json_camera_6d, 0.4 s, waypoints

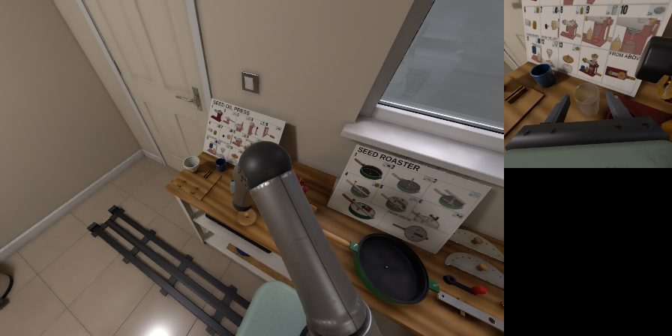R -34 48 898, 0 -33 95, 100 -1 0, 69. Base. Head 29 49. Camera 1588, 0 -66 -76
{"arm": {"position": [-0.034, 0.048, 0.898], "rotation": [-0.009, -0.945, -0.327, 1.000, -0.009, 0.000], "gripper": 0.069}, "base": [0.000, 0.000, 0.000], "head": [0.513, 0.856]}

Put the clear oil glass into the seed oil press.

{"arm": {"position": [-0.035, 0.045, 0.906], "rotation": [-0.009, -0.945, -0.328, 1.000, -0.009, 0.001], "gripper": 0.069}, "base": [0.000, 0.000, 0.000], "head": [0.513, 0.856]}
